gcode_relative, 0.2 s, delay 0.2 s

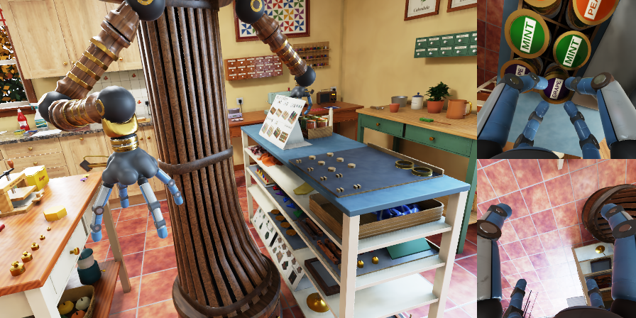R 376 -506 155, 0 0 -100, 0 100 0, 195, tips 0 -110 179, 109 0 179, 0 109 179, -109 0 179. L -118 875 138, 0 0 -100, 59 -81 0, 50, tips 0 35 179, 35 0 179, 0 -35 179, -35 0 179. Base. Camera 1030 -733 505, -71 62 -33, 68 73 -9

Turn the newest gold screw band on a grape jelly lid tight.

T2 G91 G1 X-0.3 Y0.5 Z0.1 A-0.2 B0.1 C22.8 S49.6
